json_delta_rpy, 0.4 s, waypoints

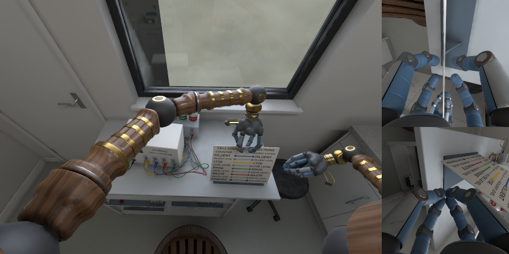R 484 -552 934, 2 77 -64, 71 43 55, 5, tips 0 -12 179, 12 1 180, 0 13 180, -12 0 180. L 544 -287 1071, -35 -1 -94, 68 69 -26, 40, tips 0 30 178, 30 0 179, 0 -30 179, -30 0 179. Base. Head 0 50. Camera 114 -6 1756, 64 0 -77, 0 -100 0

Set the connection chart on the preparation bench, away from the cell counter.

{"right": {"position": {"x": -0.1, "y": -0.1, "z": -0.1}, "grip": 0.00, "thumb": {"thumb_x": 0.0, "thumb_y": 1.7, "thumb_z": -0.8}, "index": {"index_x": -2.4, "index_y": 0.0, "index_z": -1.0}, "middle": {"middle_x": 0.2, "middle_y": -3.1, "middle_z": -1.4}, "ring": {"ring_x": 3.0, "ring_y": 0.1, "ring_z": -0.9}}, "left": {"position": {"x": 24.8, "y": 14.0, "z": 57.9}, "rotation": {"roll": 0.1, "pitch": 0.0, "yaw": 0.0}, "grip": 0.20, "thumb": {"thumb_x": 0.0, "thumb_y": -0.2, "thumb_z": -0.1}, "index": {"index_x": 0.3, "index_y": -0.2, "index_z": 0.0}, "middle": {"middle_x": 0.2, "middle_y": -0.5, "middle_z": 0.1}, "ring": {"ring_x": -0.6, "ring_y": 0.3, "ring_z": -0.1}}, "base": {"forward": 0.0, "left": 0.1, "turn_left": 0.0}}
